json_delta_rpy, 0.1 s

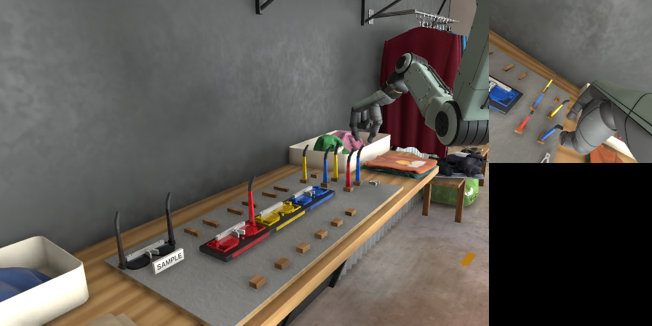R 611 -191 185, 5 1 -100, 97 25 5, 14, tips 19 33 148, 20 80 151, 8 52 90, -13 49 79. Base. Camera -265 715 436, 86 -44 -26, -47 -88 -5

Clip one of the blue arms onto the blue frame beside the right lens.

{}
